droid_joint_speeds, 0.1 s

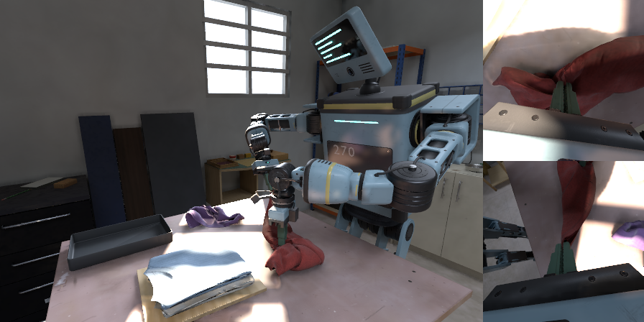R joints 97 80 -103 135 93 -46 -30, 324 -223 988, 13 56 -81, 98 -21 1, 3. L joints 83 11 -82 77 70 -91 2, 490 22 918, 0 1 -100, -89 -46 0, 3. Torso joints 499. Base. Camera 976 533 1330, -54 -81 -22, -83 56 -2

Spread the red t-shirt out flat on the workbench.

[0.00, 0.00, 0.00, 0.00, 0.00, 0.00, 0.00, 0.95, -0.01, 0.00, -0.01, -0.01, -0.01, 0.01, 0.00, 0.83, 0.000, 0.000, 0.000, 0.00]
